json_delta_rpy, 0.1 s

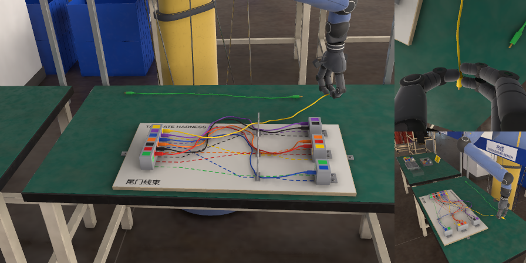R 742 -4 60, 0 0 -100, -93 37 0, 1, tips 0 -12 158, 15 9 159, -15 13 160. Base. Camera 1667 -1316 882, -68 51 -52, 62 78 -6

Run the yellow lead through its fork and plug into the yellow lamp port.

{"arm": {"position": {"x": -8.8, "y": -16.2, "z": 14.3}, "rotation": {"roll": -0.1, "pitch": -0.1, "yaw": -0.6}, "index": {"index_x": 0.0, "index_y": -0.2, "index_z": 0.9}}}
